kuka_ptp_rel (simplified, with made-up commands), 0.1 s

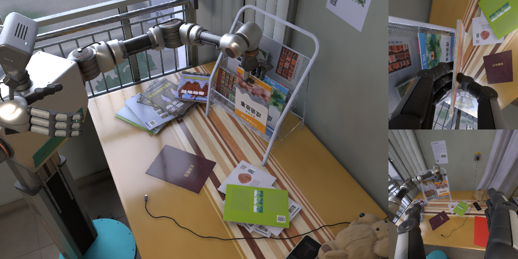R joints 99 47 -30 107 -76 80 -73, 419 -145 856, 50 80 -33, 85 -53 -3, 126, tips 0 -75 145, 23 74 147, 0 74 147, -23 74 147. L joints 92 58 -79 80 76 -103 86, 641 583 470, 9 21 -97, -37 -90 -22, 0, tips 0 14 143, 23 -3 146, 0 -3 145, -23 -2 147. Torso joints 882. Base. Camera 1005 -575 1444, -34 60 -72, 89 45 -4

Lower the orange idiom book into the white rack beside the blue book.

R: PTP_REL {A1 0.00, A2 0.05, A3 0.04, A4 0.04, A5 0.04, A6 0.01, A7 0.02}
L: PTP_REL {A1 0.24, A2 -0.32, A3 0.52, A4 -2.88, A5 0.92, A6 -0.26, A7 -2.28}
